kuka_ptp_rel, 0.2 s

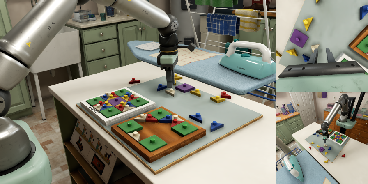R joints -16 48 -15 75 11 58 51, 669 79 76, 2 -2 -100, -78 -63 0, 28. Torso joints 540. Base. Camera 35 -686 473, 49 78 -40, 83 -56 -7

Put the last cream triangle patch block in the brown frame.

PTP_REL {A1 -0.60, A2 4.56, A3 -0.04, A4 -6.97, A5 1.17, A6 3.34, A7 4.42}
